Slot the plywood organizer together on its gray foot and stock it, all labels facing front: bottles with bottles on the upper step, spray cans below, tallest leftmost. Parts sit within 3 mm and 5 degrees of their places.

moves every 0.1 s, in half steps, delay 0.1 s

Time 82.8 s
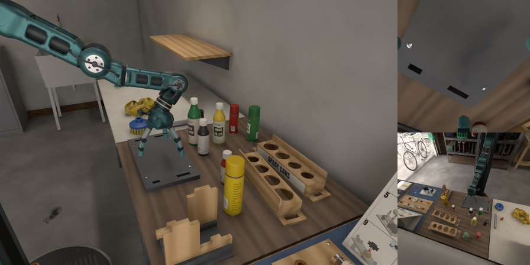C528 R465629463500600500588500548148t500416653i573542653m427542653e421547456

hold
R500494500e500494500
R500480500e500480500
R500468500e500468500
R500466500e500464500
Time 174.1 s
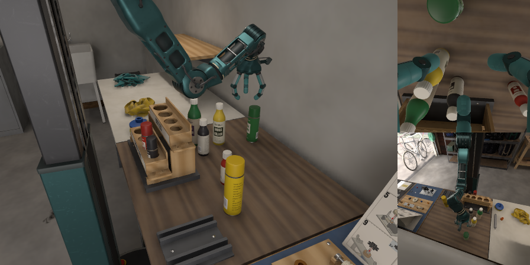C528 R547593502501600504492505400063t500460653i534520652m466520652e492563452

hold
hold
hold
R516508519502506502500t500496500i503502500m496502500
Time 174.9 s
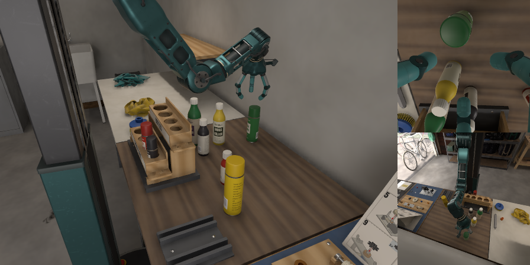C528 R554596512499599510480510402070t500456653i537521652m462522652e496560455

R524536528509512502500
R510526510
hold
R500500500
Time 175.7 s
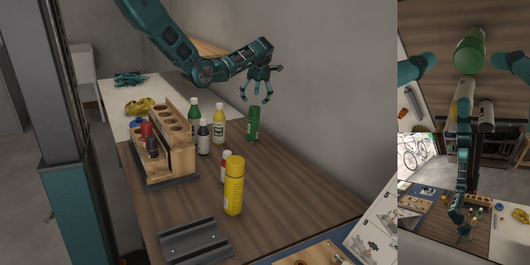C528 R559602518499599516473515405070t500456653i537522652m462522652e499557458

R502548500
R502554500
R500548500
R500536500
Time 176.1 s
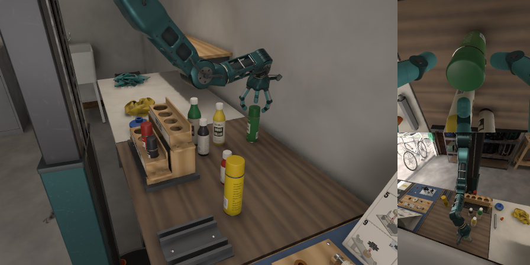C528 R559613518499599516473515405070t500456653i537522652m462522652e499558457

R500520500
hold
hold
hold
hold
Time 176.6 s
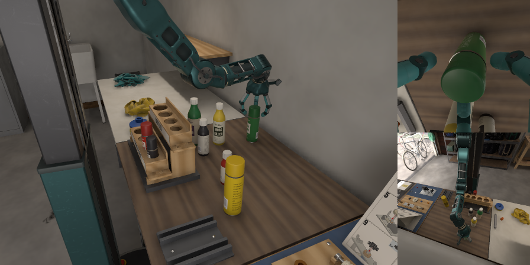C528 R559617518500599516473516405070t500456653i537522652m462522652e499558457

Rt500506500i496498500m505497500
Rt500511500i491495500m509495500
Rt500512500i490494500m510494500
Rt500512500i490494500m510494500
Rt500503499i497498499m503498499
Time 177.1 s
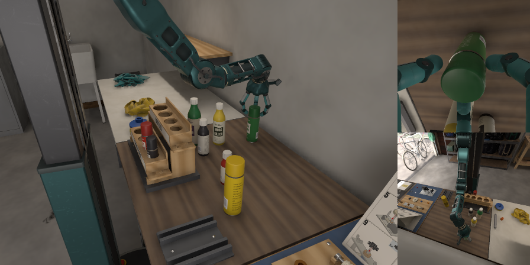C528 R559617518500599516473516405054t500466653i531518652m469518652e499558457

Rt500509497i488493496m512493496
Rt500518492i477487489m522487489
Rt500523490i472484485m528484485
R500486500
R500464500
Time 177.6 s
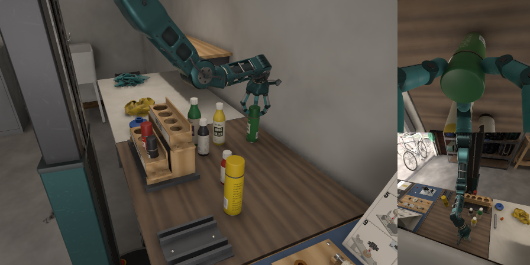C528 R559617518500599516473515405044t500471652i527515651m474515651e499558457

R491438498500498500500m526485487
R474418491502494502500
R456406485502492502500
R442402477504490499500
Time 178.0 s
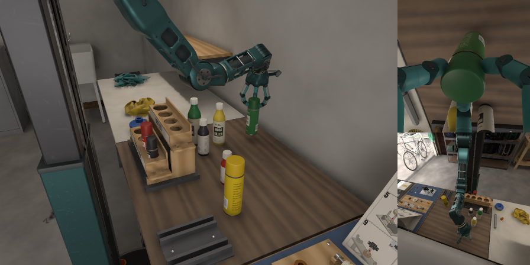C528 R557605517499599517475516404043t500471652i527515651m474515651e497559456

R435402473505488497500
R437402470505488495500
R439402470505490495500
R435404471507492494500
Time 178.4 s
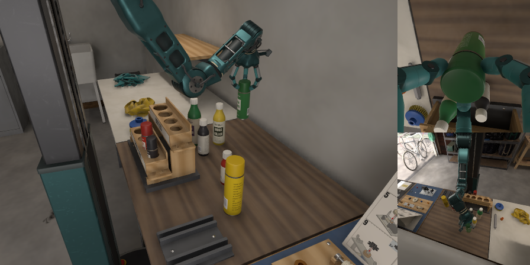C528 R544584512501598521483521404043t500471651i527515651m474515651e491564453

R431410471507494494500
R427420474505492497500
R433438481502492502500
R447456489501494504500
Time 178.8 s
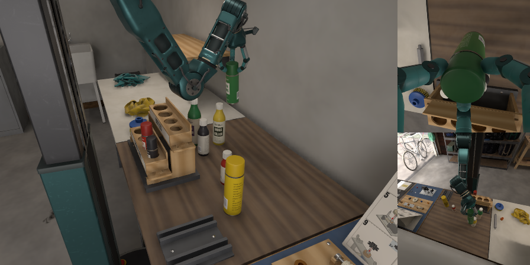C528 R529564505504596526490526404043t500471651i527515651m474515651e490565452

R466476493501496504500
R487490497
hold
hold
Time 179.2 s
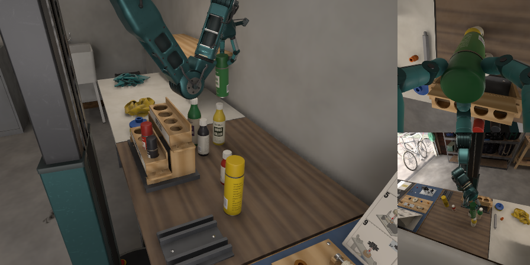C528 R521558504502596527492527404043t500471652i527515651m474515651e490564453

hold
B497500500
R498498500 B487500500
B472500500
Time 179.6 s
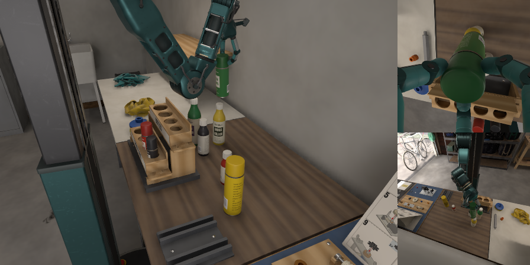C528 R521558503502596527492527404043t500471652i527515651m474515651e490564453

B459500500
B450500500
B443500500
B440500500
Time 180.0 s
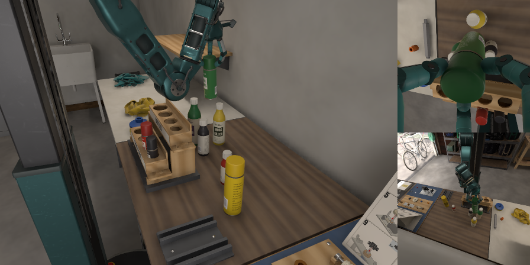C528 R506559499501596527492527404043t500471651i527515651m474515651e474564449

B442500500
Ri473483485m526486486 B448500500
Ri473483485 B456500500
Ri473483486 B468500500
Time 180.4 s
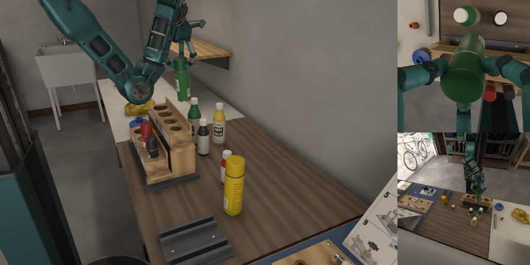C528 R478558491502596527492527404043t500471652i527515651m474515651e446564441

Ri473483486 B482500500
Ri473483485
Ri473483485
Ri473483485
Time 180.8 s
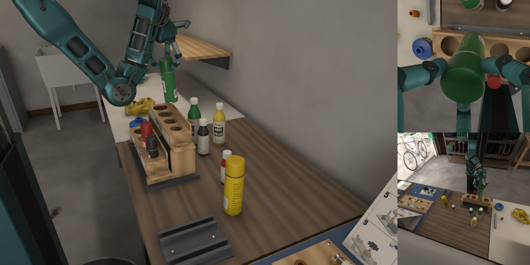C528 R471558489502596527492527404043t500471652i527515651m474515651e441564439

Ri473483485
Ri473483485
Ri474483485
Ri474483485
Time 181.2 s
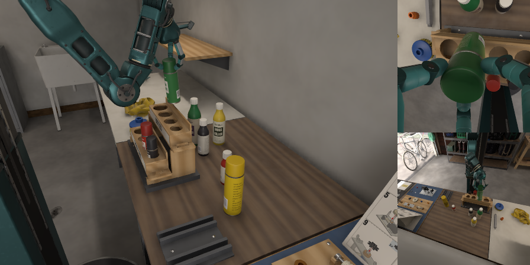C528 R473558490502596527492527404043t500471652i527515651m474515651e441564439

Ri474483485
Ri474483485
Ri474483485
R489500498i474483485
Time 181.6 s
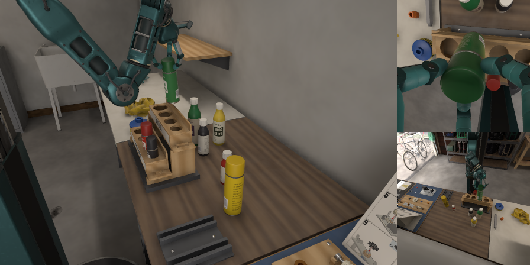C528 R473558490502596527492527404043t500471652i527515651m474515651e441564439

R468504494501498504500i474483485
R445512491499496506500i474483485
R426524489498494509500i474483485
R414538487496492509500i474483485m526486486
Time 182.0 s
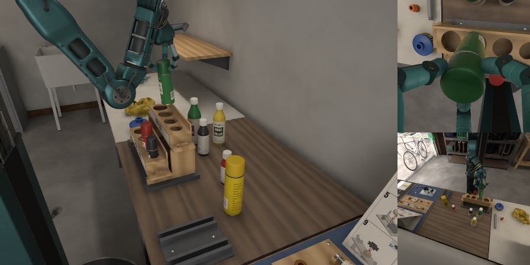C528 R466560489499596526493526404043t500471652i527515651m474515651e438566438

R409550484494488509500i474483485m526486486
R423562481489484506500i474482485m526486486
R452578483485484499500i474482485m526486486
R477580486487486495500i474482485m526486486
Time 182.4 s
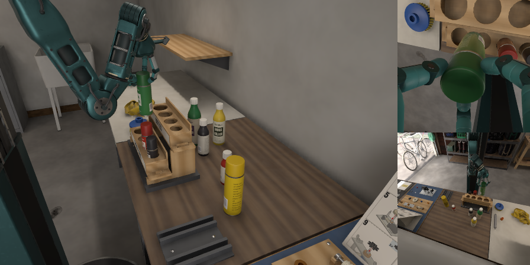C528 R448571485492597521500521402043t500471652i527515651m474515651e424573432

R492566491493490493500i474482485m526486486
R497542496i474482485m526486486
R500518498i474482485m526486486
R500502500500500500500i474482485m526486486
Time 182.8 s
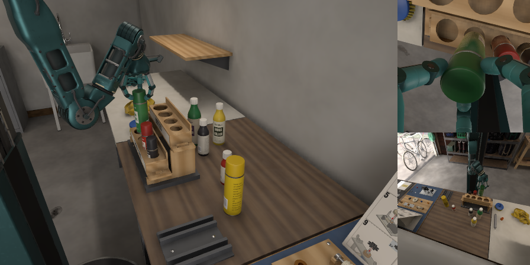C528 R445585483494599514508514401043t500471652i527515651m474515651e414575425

R500498500i474482485m526486487
Ri474482485m526486487
R500506500i474482485m526486486
R502520502498502500500i474482485m526486486
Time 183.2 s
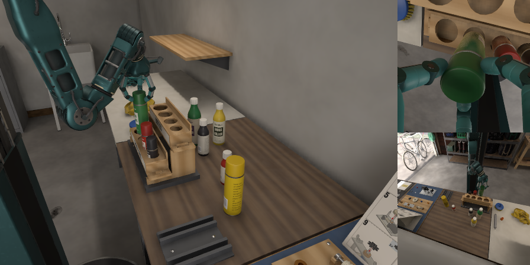C528 R445586483494599514508514401043t500471652i527515651m474515651e413575424

R502528502i474482485m526486486
R500526502500502502500i474482485m526486487
R500520500i474482485m526486487
R500516500i474482485m526486487
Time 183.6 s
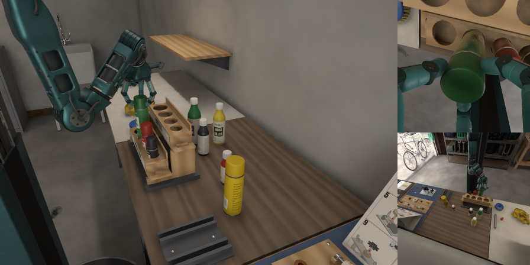C528 R445591484493599513506513401043t500471652i527515651m474515651e411576422

R500516500i474482485m526486486
R500518500i474482485m526486486
R500522498i474482485m526486486
R500530498i474482485m526486487
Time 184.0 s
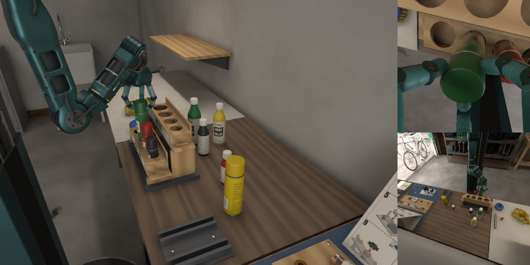C528 R445595484493599513506514401043t500471652i527515651m474515651e409576420

R500536498i474482485m526486487
R500532500i474482485m526486487
R500522500i474482485m526486486
R498510500i474482485m526486486
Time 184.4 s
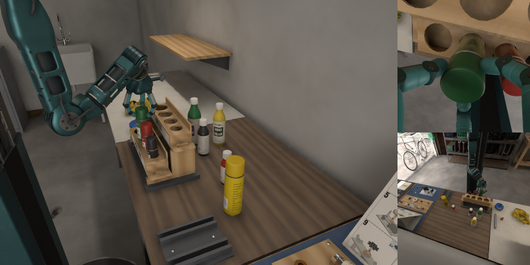C528 R445603483493599513506514401043t500471652i527515651m474515651e406576418

R500502500i474482485m526486487
R500500500i474481485m526486487
Ri474481485m526486487
R500502500t500512496i485489493m515492494
Rt500501500i498499500m502499500
Rt500499500i501500500m499500500
Rt500499500i501501500m499501500
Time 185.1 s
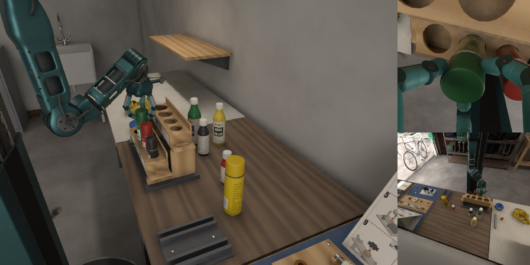C528 R445604483493599514506514401046t500469652i528516652m473516652e406576417

R500490500t500498500i501501500m499501500
R500466500t500498500i502501500m498501500
R505442495498494492500t500491500i507504500m493504500
R514432479496482480500t500489500i508505500m491505500
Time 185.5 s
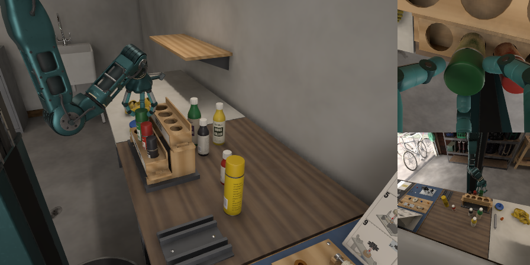C528 R445599483494599513507514401050t500467652i529517652m471517652e407576418

R527442464491468465500
R541476451487454448500
R550500445486446440500
R554506444484444440500i501501501
